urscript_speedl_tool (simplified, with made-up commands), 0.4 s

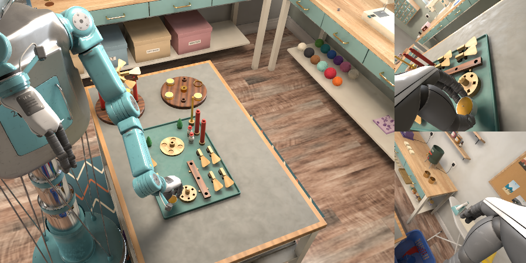R -266 594 500, 0 100 0, 71 0 -71, 96, tips 15 -12 123, 21 106 124, 4 106 125. L -40 1146 743, 0 100 0, -56 0 -83, 32, tips 15 -24 124, 24 -70 125, 7 -70 125. Base. Camera 1208, 3 73 68, 100 -4 0

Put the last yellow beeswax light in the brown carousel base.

right: speedl(in_tool([0.000, 0.000, 0.000, 0.00, 0.00, 0.00]), a=5)
right: rq_move(0)
right: set_thumb([0.000, 0.000, 0.000])
right: set_index([0.000, 0.000, 0.000])
right: set_middle([0.000, 0.000, 0.000])
left: speedl(in_tool([-0.041, -0.132, -0.129, 0.00, 0.01, 0.01]), a=5)
left: rq_move(210)
left: set_thumb([0.000, 0.000, 0.000])
left: set_index([0.000, 0.000, 0.000])
left: set_middle([0.000, 0.000, 0.000])
set_base([0.000, 0.000, 0.000])
